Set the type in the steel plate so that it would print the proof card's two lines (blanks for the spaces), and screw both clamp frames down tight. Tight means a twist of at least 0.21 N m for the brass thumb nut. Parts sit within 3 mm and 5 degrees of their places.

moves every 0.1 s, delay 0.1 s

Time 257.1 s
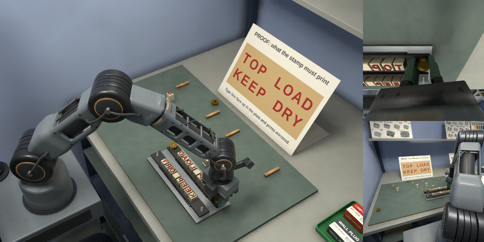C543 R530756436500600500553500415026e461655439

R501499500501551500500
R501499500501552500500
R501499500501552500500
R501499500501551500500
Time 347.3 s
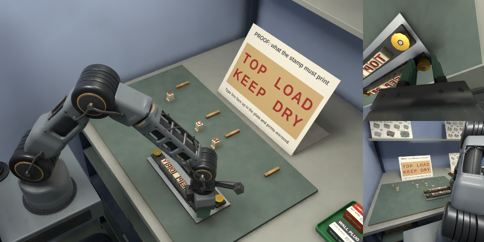C543 R517756428500600501534500406035e454648435

R500500500499449499500
R500500500499449499500
R500500500500449500500
R500500500500449500500
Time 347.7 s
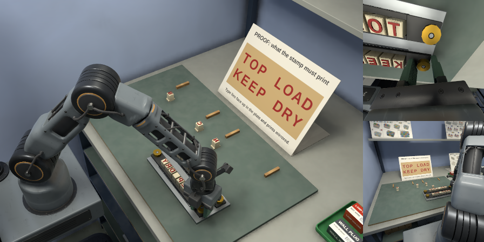C543 R517756428500600500590500457035e454649435

R500500500500449499500
R500499500500461499480
R500500500500481500500
R500500500
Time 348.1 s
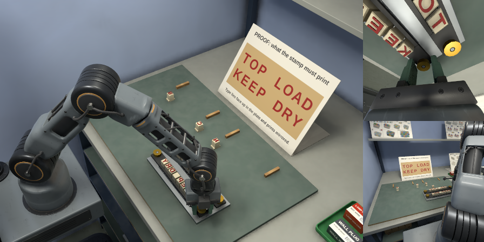C543 R517756428500600500599500512035e454648435

hold
hold
hold
hold
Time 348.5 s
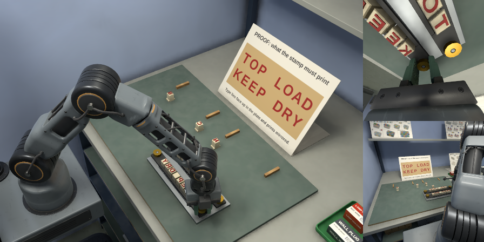C543 R517756428500600500599500512026e454648435

hold
R500500500500511500500
R500500500500531500500
R500500500500544500500
R500500500500547501500
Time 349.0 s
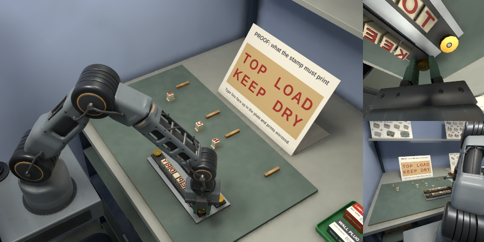C543 R517756428501600500596500472026e454648435

R500500500500548501500
R500500500500548501500
R500500500501548501500
R500500500501548501500
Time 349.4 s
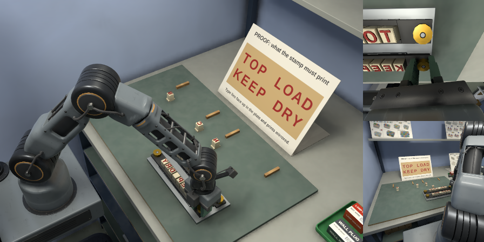C543 R517756428501600500553500415026e454648435

R500500500501549501500
R500500500501548501500
R500500500501548500500
R500500500501548500500
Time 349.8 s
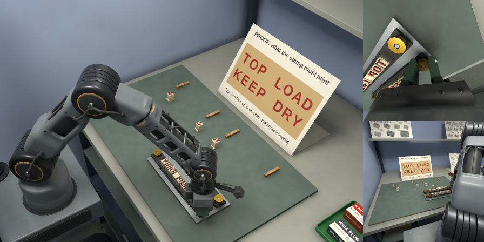C543 R517756428500600500482500402026e454648435

R500500500501548500500
R500500500501549501500
R500500500501544501500
R500499500501535500500
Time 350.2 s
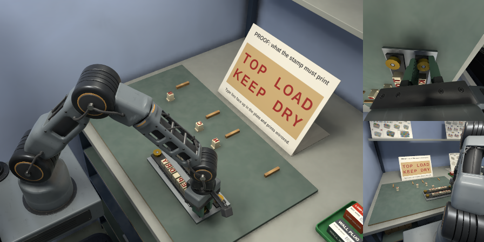C543 R517756428500600500422500437026e454649435

R500499500500527500500
R500499500500521500500
R500499500500516500500
R500499500500514500500
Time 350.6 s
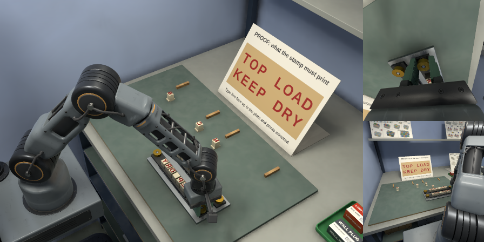C543 R517756428500600500406500466026e454649435

R500499500500512500500
R500499500500510500500
R500499500500509500500
R500499500500508500500
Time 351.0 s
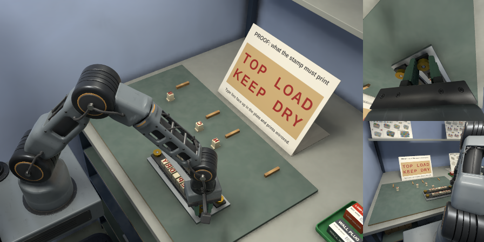C543 R517756428500600500402500480026e454649435

R500499500500507500500
R500499500500506500500
R500500500500505500500
hold
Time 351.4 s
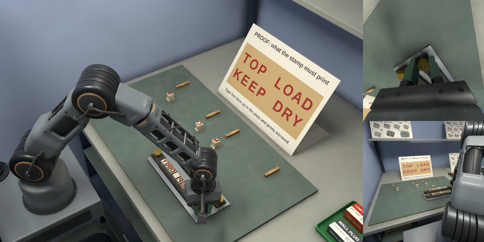C543 R517756428500600500401500487026e454649435

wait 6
R500501500500501500510
hold
hold
hold
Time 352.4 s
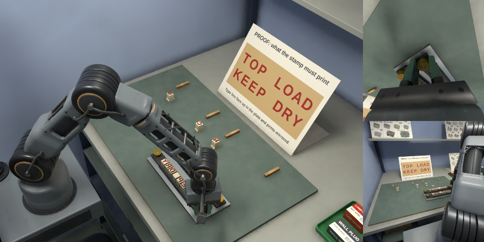C543 R517756428500600500401500488031e454649435

hold
hold
R500497500
R500493501
R501483501
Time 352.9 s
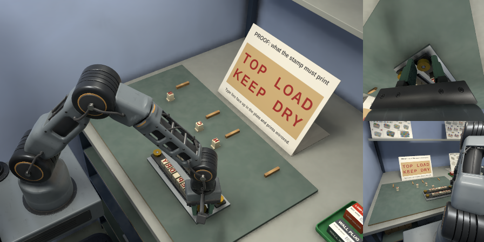C543 R517755428500600500401500489036e454648435

R503470503501499500500
R511459509501498500524
R522454517500496500500
R529455522500494500500
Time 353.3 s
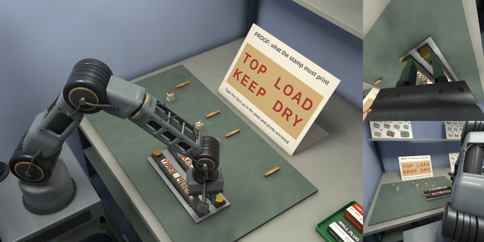C543 R521741431500600501401500487036e449645437

R531457523500494500500
R524466519500495500500
R514479511500497500500
R506490504
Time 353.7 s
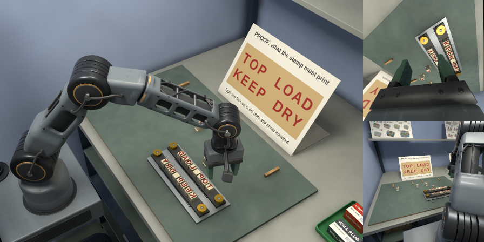C543 R532724440500600500402500479060e452646440

hold
hold
hold
hold
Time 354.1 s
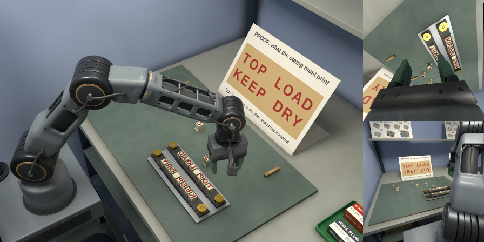C543 R533722440500600500402500479060e452646440

hold
hold
hold
hold
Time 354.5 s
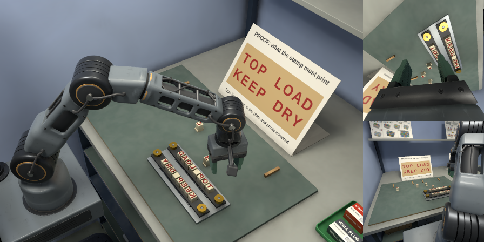C543 R533722440500600500402500479060e452646440

hold
hold
hold
hold
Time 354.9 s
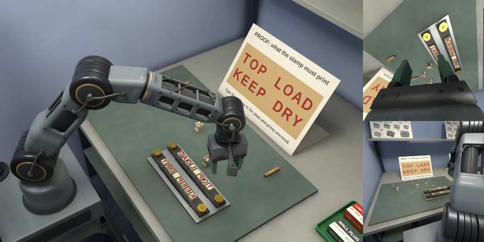C543 R533722440500600500402500479060e452646440

done
